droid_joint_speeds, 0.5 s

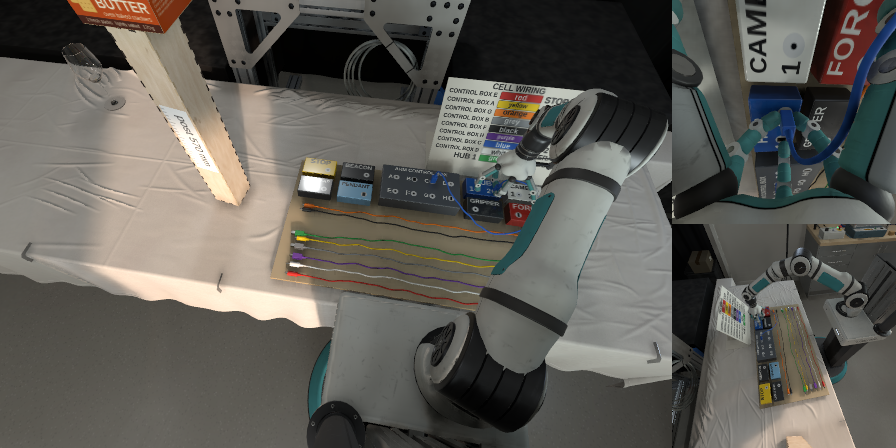R joints 21 60 72 1 56 -153, 639 -218 63, -13 7 -99, -66 74 13, 113, tips 0 -118 127, 110 -36 130, 9 13 145, -35 49 147, -9 -5 141. Torso joints 663. Base. Camera 6 196 870, 46 8 -88, 17 -99 0

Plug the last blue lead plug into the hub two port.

[0.00, 0.01, -0.01, 0.00, 0.00, 0.00, 0.38, 0.000, 0.000, 0.000, 0.000, 0.000, 0.000, 0.000, 0.000, 0.000, 0.001, -0.003, -0.002, 0.000, 0.000, 0.000, -0.001, 0.000, 0.000, 0.000]
